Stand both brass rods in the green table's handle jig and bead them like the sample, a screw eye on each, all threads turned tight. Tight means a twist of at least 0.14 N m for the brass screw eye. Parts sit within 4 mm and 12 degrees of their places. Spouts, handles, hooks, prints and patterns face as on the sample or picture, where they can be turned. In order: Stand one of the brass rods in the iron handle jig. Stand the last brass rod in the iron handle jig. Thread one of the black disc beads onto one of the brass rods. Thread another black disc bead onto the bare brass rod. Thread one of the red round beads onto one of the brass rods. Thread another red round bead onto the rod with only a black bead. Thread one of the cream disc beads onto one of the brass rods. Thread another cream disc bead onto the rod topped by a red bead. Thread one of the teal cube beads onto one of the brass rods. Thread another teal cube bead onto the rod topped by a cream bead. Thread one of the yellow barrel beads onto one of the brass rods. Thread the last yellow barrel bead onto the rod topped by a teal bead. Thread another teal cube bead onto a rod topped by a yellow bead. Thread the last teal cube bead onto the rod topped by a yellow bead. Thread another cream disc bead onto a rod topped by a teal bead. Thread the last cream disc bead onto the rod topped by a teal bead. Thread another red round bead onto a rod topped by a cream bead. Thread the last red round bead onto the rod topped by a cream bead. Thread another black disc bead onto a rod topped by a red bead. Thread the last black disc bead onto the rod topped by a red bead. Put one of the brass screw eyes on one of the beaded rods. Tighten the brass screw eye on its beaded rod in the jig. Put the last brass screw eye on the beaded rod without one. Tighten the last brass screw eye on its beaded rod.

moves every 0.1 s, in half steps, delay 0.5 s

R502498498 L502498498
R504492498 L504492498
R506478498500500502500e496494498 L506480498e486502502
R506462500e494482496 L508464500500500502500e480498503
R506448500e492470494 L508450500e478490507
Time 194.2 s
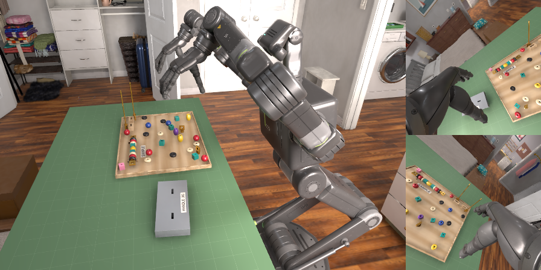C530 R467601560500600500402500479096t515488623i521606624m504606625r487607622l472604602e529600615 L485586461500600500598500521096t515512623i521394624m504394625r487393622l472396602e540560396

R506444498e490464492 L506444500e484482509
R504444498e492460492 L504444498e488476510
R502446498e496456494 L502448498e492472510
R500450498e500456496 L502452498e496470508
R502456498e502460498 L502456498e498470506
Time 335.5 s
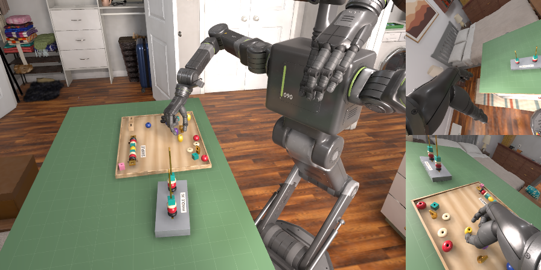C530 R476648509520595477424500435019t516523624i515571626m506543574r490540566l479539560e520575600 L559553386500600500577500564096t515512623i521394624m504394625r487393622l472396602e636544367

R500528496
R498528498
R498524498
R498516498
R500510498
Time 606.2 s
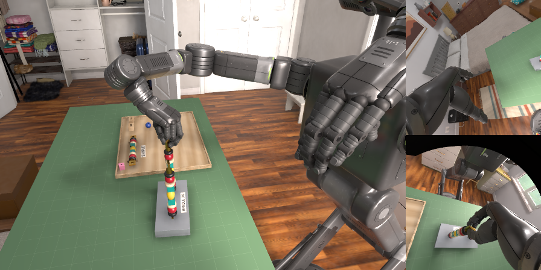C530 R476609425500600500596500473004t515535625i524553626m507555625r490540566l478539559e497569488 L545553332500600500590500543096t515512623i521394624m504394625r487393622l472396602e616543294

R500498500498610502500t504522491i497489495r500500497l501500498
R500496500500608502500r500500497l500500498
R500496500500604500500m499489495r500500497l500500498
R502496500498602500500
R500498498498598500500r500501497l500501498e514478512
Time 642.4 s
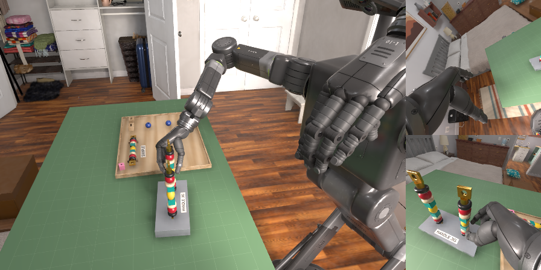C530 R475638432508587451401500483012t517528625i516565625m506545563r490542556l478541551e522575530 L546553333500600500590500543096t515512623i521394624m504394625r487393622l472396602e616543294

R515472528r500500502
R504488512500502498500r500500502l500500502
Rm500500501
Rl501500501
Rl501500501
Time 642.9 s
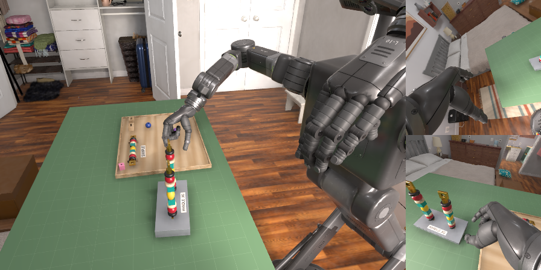C530 R480627449505586450401500489021t516522625i515573625m506543573r490540564l478540557e540579543 L546553333500600500590500543096t515512623i521394624m504394625r487393622l472396602e616543294

R500500498
Rl500499501
hold
hold
hold
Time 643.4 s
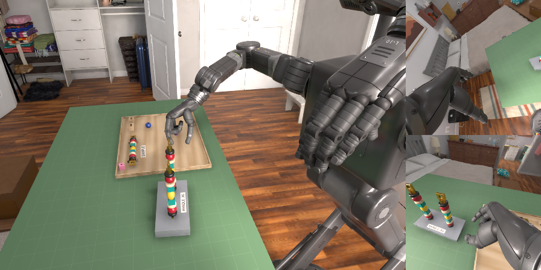C530 R481625451505586450400500491021t515522625i515573625m506543574r490540566l478540559e545581545 L546553333500600500590500543096t515512623i521394624m504394625r487393622l472396602e616543294

hold
hold
hold
hold
hold
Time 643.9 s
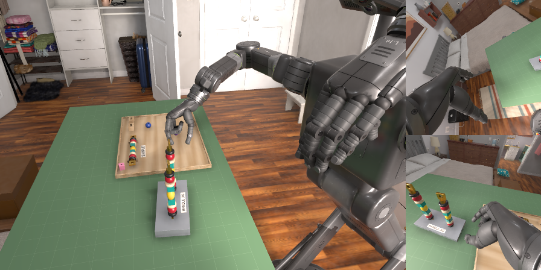C530 R481625451505586450400500491021t515522625i515573625m506543574r490540566l478539560e545581545 L546553333500600500590500543096t515512623i521394624m504394625r487393622l472396602e616543294

hold
hold
hold
hold
hold
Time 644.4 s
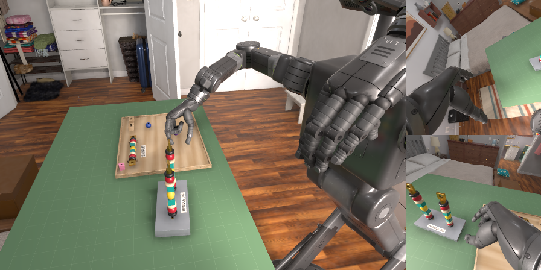C530 R481625451505586450400500491021t515522625i515573625m506543574r490540566l478539560e545581545 L546553333500600500590500543096t515512623i521394624m504394625r487393622l472396602e616543294

done
